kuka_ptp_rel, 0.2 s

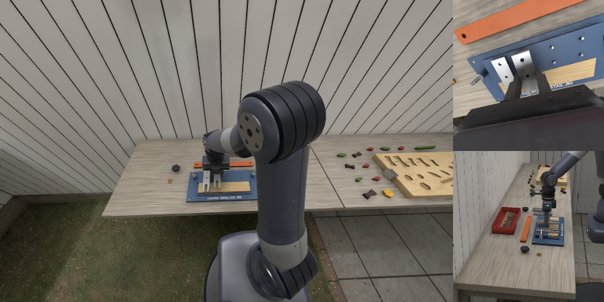R joints -27 29 101 0 49 27, 404 179 72, 0 0 -100, 0 -100 0, 31. Torso joints 499. Base. Camera 19 151 673, 66 -2 -75, -4 -100 0

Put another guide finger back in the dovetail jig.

PTP_REL {A1 0.23, A2 0.19, A3 0.97, A4 0.00, A5 -1.18, A6 -0.23}
GRIP(0.0)
